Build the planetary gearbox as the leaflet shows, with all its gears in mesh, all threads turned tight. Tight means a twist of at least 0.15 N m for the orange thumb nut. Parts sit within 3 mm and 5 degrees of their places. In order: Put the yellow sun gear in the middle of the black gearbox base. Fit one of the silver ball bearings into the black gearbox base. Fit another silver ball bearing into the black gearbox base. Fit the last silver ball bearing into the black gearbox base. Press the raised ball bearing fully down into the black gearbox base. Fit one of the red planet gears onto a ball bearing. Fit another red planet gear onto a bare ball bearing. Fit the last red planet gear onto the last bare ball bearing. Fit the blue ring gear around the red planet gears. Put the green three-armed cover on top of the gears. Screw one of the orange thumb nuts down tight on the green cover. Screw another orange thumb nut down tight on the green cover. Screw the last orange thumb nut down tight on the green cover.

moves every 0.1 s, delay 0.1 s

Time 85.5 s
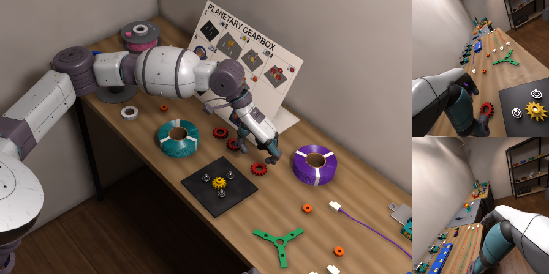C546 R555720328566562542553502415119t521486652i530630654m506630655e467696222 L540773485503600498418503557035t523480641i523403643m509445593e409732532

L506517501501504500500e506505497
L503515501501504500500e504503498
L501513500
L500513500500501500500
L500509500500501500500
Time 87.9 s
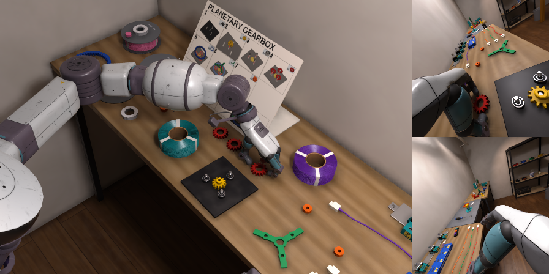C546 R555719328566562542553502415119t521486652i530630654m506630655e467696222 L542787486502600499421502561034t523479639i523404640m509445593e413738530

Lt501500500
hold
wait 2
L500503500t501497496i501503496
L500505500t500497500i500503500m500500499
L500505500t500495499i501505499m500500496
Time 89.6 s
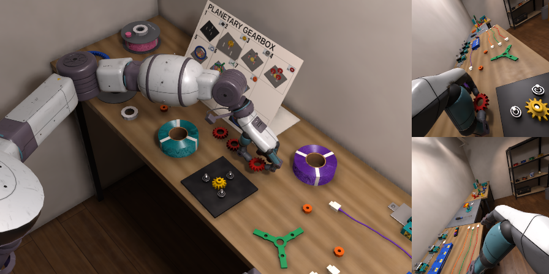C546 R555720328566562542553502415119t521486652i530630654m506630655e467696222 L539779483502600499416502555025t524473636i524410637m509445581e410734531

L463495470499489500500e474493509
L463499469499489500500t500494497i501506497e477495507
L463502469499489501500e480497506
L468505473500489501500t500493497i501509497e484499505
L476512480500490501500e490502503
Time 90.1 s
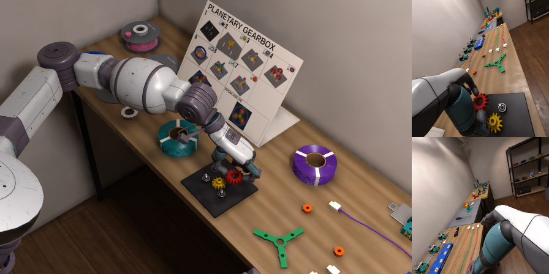C546 R555719328566562542553502415119t521486652i530630654m506630655e467696222 L521776467503600499407503537025t524473634i525410636m509444578e397730536

L486515487500493500500
L494516495
L499512499499499501500t501492498i501507498
L500507500
hold
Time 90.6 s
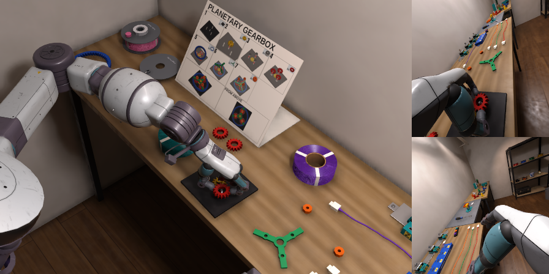C546 R555720328566562542553502415119t521486652i530630654m506630655e467696222 L514782461502600499404502527025t524473633i525411636m509444578e394732536

L500500500
hold
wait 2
L500500501499500498500
L500500502498500496500
L500501502
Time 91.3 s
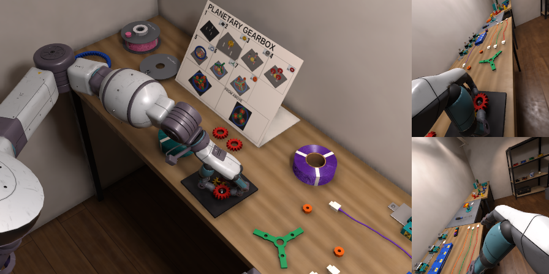C546 R555720328566562542553502415119t521486652i530630654m506630655e467696222 L514783461503600498404503527025t524473633i525411636m509444578e393732536

L500502501
L500503500
L500503500
L500503500
hold
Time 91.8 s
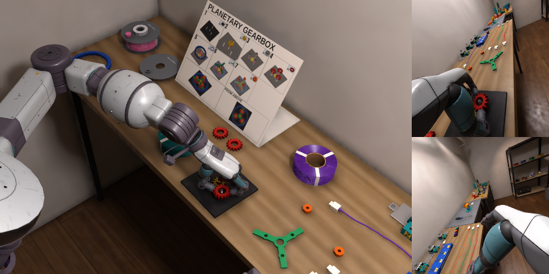C546 R555720328566562542553502415119t521486652i530630654m506630655e467696222 L514784462505600497404506527025t524473633i525411636m509444578e392733537

L500503500
L500504500
L500505500
L500506500
L501505500
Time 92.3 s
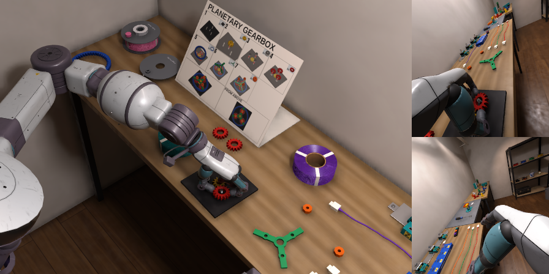C546 R555720328566562542553502415119t521486652i530630654m506630655e467696222 L514785462505600497404506527025t524473633i525411636m509444578e391734537

hold
hold
hold
L500499501
L500497501
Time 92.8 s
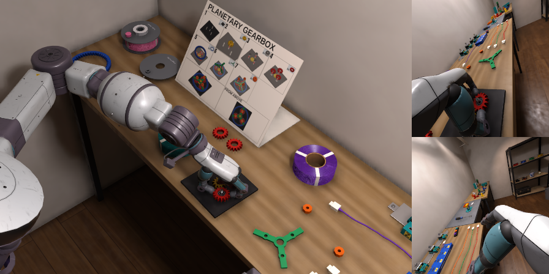C546 R555720328566562542553502415119t521486652i530630654m506630655e467696222 L514786461505600497404506527025t524473633i525411636m509444578e392735537

L501496500
L501495500
L500495500
L500496500
L500498500
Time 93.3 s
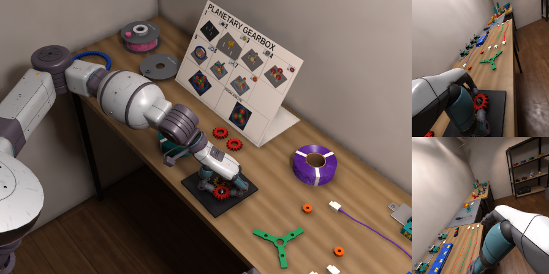C546 R555720328566562542553502415119t521486652i530630654m506630655e467696222 L514784462505600497404506526025t525473633i525411636m509444578e391734537

L500499500
hold
hold
hold
L501500500500501499500
L502500500500502498500
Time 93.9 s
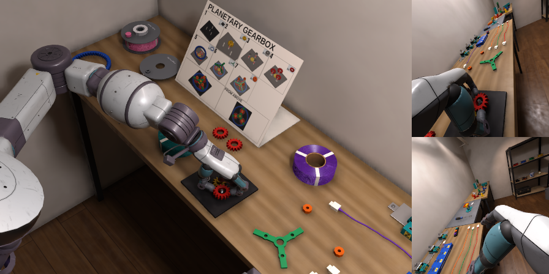C546 R555720328566562542553502415119t521486652i530630654m506630655e467696222 L514784462505600497404506527025t524473633i525411636m509444578e392734537

L501501501500502497500
L500502500
L500502500
L500503500
L500504500
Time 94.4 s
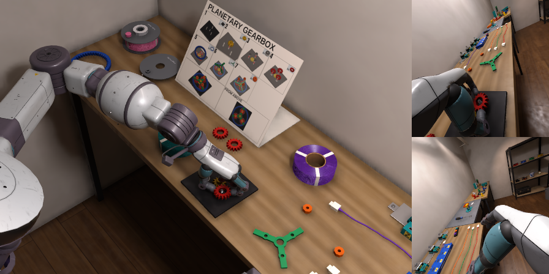C546 R555720328566562542553502415119t521486652i530630654m506630655e467696222 L514784462508600497405509529025t524473633i525411636m509444578e390735537

L500504500
L500505500
L500506500
L500500500
hold
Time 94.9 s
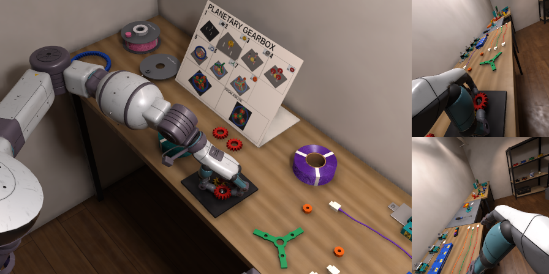C546 R555719328566562542553502415119t521486652i530630654m506630655e467696222 L514784462508600497405509529024t524472632i525410636m509444578e390735537

hold
hold
hold
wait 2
L500502500
L500504500
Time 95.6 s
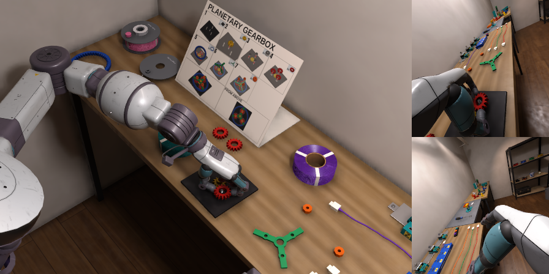C546 R555720328566562542553502415119t521486652i530630654m506630655e467696222 L514784462508600497405509529025t524472633i525410636m509444578e390735537

L500506500
L500507501
L500509501
L501500500
hold
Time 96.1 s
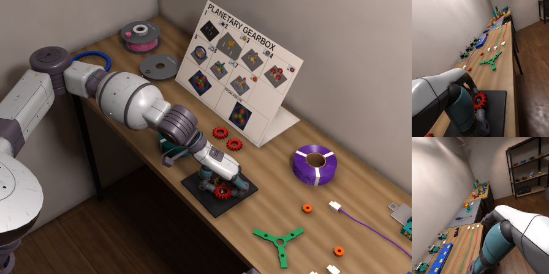C546 R555719328566562542553502415119t521486652i530630654m506630655e467696222 L514785462508600497405509529024t524472632i525410636m509444578e390735537

L501499500
hold
hold
hold
L500499500
